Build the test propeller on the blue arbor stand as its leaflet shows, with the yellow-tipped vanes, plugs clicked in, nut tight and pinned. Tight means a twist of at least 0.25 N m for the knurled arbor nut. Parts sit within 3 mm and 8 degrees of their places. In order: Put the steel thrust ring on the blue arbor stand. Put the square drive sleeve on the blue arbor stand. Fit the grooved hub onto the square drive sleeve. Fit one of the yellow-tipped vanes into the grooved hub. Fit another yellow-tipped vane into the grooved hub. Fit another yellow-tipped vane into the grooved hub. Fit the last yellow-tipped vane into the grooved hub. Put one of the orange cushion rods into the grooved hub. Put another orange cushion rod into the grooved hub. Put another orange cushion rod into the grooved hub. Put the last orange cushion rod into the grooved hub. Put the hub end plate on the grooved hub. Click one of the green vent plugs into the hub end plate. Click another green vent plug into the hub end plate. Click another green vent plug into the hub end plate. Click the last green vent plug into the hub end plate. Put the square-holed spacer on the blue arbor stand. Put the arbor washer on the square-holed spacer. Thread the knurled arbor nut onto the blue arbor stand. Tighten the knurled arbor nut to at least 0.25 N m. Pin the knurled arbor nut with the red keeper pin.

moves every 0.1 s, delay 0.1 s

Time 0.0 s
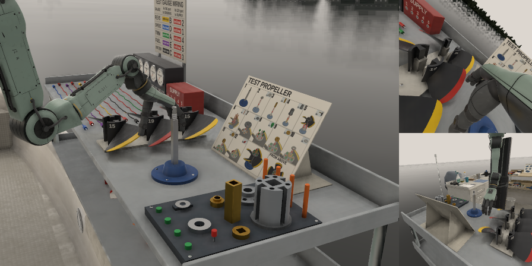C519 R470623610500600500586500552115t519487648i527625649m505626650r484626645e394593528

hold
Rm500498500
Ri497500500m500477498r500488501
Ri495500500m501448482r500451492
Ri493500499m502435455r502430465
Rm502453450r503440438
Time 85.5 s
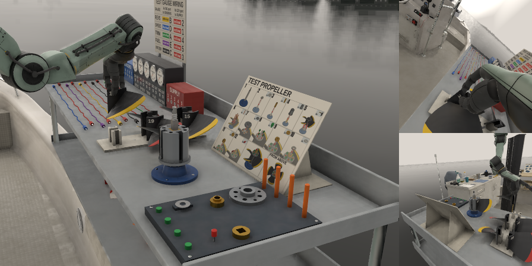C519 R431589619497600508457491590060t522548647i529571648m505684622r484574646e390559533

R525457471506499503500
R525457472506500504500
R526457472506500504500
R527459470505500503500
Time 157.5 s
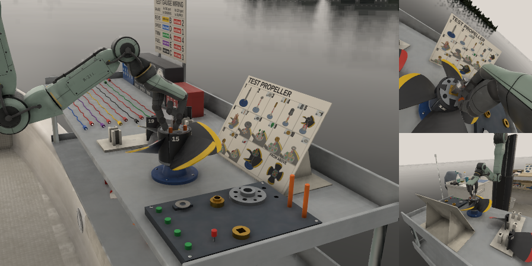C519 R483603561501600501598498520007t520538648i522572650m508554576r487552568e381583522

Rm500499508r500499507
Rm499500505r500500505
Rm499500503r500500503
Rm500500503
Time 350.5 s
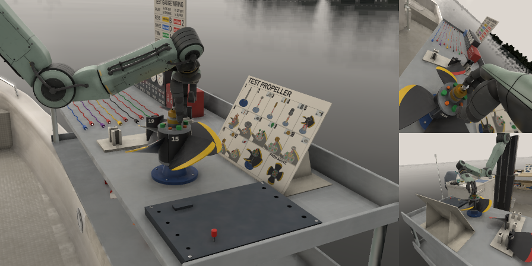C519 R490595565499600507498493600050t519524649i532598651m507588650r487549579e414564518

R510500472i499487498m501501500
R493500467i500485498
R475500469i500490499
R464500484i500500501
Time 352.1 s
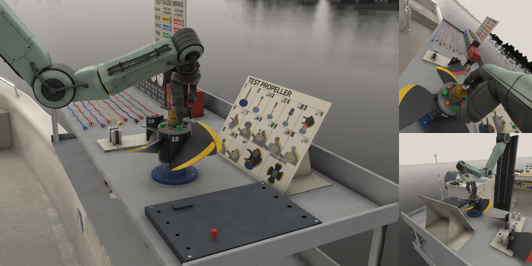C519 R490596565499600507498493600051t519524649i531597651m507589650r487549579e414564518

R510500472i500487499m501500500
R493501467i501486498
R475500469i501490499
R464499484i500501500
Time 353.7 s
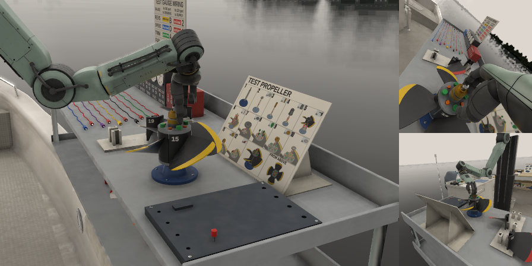C519 R490596565499600507498493600051t519524649i532598651m508590650r487549579e414565518

R512500474i499486499
R507500480i500483498
Ri500489499
R499499498i501500500
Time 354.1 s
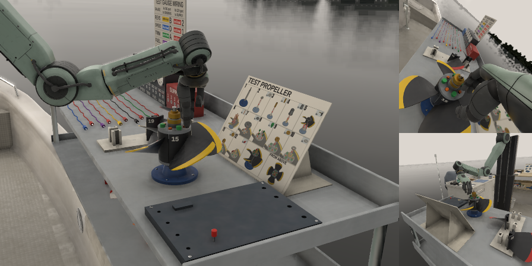C519 R495596557500600507499493600044t519523649i530584649m508589650r487549579e417562515

Ri500505501
hold
hold
R487500487i500501500
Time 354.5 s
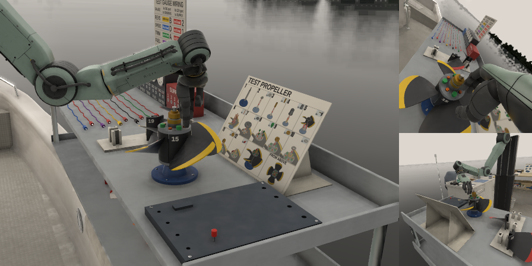C519 R494596557500600507498493600046t519524649i530588650m508589650r487549579e417562515

R473499477
R463499485
R461500500
R469501515
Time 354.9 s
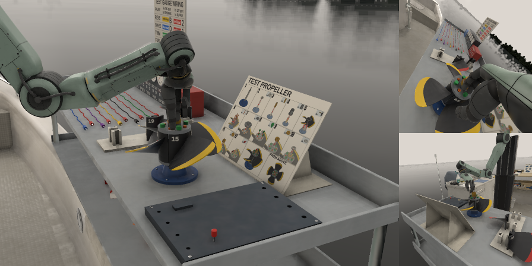C519 R483596551501600507499493600046t519524649i530588650m508589650r487549579e409568512

R482501525
R497501527
R508501525
R517500520m500502500
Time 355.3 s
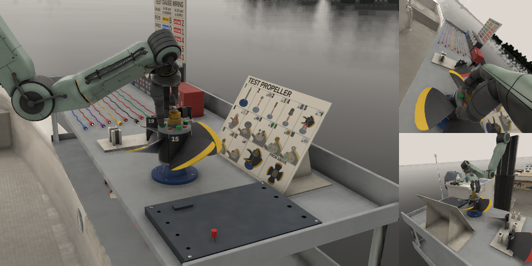C519 R476596561500600507498493600045t519524649i530589650m509586649r487549579e402572515

R524499514m499504501
R529500506
R526501501500501500500
R509499506497501500500m499495499
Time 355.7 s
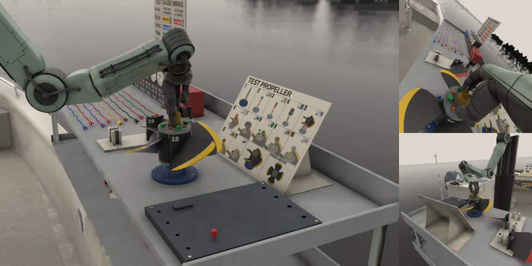C519 R485596566499600507498493600048t519524649i531590650m508592650r487549579e409567518

R494498512493501499500
R491498511i500497500m500499500
R496499505498500499500i500499500
hold
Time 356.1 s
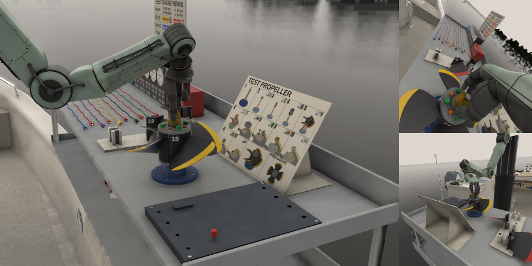C519 R484596570500600500498500600046t519524649i531588650m508588650r487549579e411566522

hold
hold
hold
R498500501
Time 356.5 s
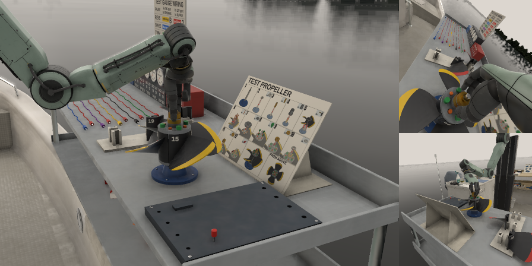C519 R485596569500600500498500600046t519524649i531588650m508589650r487549579e411566522

R498500501
hold
hold
R500500500
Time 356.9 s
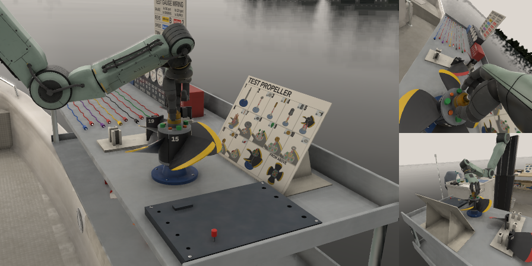C519 R484596570500600500498500600046t519524649i531588650m508589650r487549579e410566522

hold
R499500501
hold
hold
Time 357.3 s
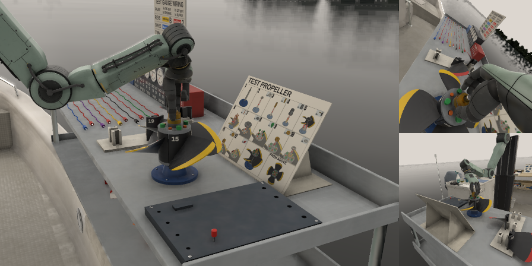C519 R484596570500600500498500600046t519524649i531588650m508589650r487549579e410566522

hold
hold
Rt500502500i500498500m500498500
Rt500505500i500495500m500495500
Ri500495500m500495500
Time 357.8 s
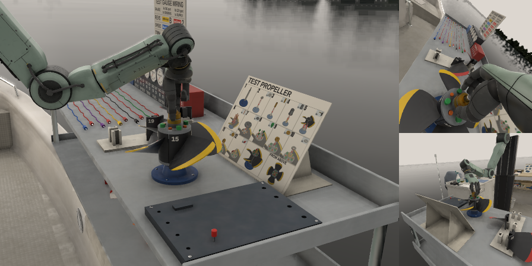C519 R484596570500600500498500600045t519524649i531588650m508588650r487549579e410566522

Rt500505500i500495500m500495500
Rt500499500i500495500m500495500
Ri500495500m500495500
Ri500495500m500495500
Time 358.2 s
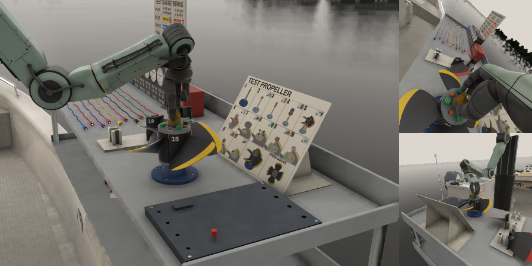C519 R484596570500600500498500600035t520527649i531581650m508582650r487549579e410566522

Ri500495500m500494500
Ri500495500m500500499
Ri500495500m500501499
Ri500494500
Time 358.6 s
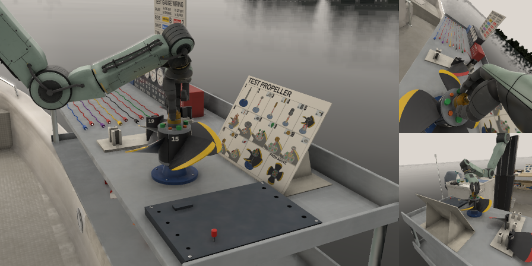C519 R484596570500600500498500600032t520525649i531575650m508578651r487549579e410566522

Rt500509499i499496499m500495499
Rt501520496i498492497m500489497r500500497
Rt502524494i498490495m500488496r500500496
R501500500500502500500t502527492i498488495m499487495
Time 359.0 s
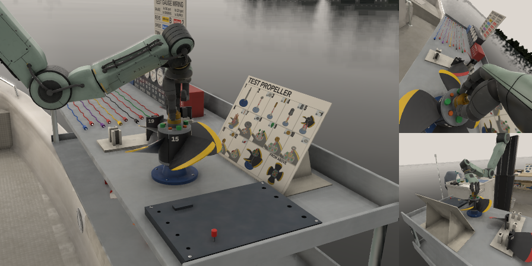C519 R484596570500600500498500600029t519527649i531573650m508577650r487549579e410566522

R501499500500509500500t503531491i498486495m499485494r500500497
R501499500500517500500t503532490i498485495m499484494r500500497
R501499500500521500500t502531490m499484493r500500497
R501499500500521500500t502529491i497486495m499484494r500501497
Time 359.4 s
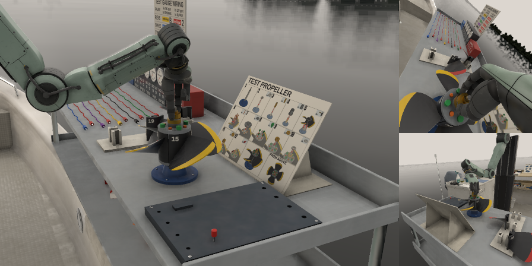C519 R484596570500600500512500599027t520529648i531572650m508577650r487549574e407569521

R501499500500521500500i497487495r500501497
R501499500500521499500m500484493r500501497
R501499500500521499500t502533489i497485494m500482492r500501497
R500499499500520500500t502531490i497486495m500483493
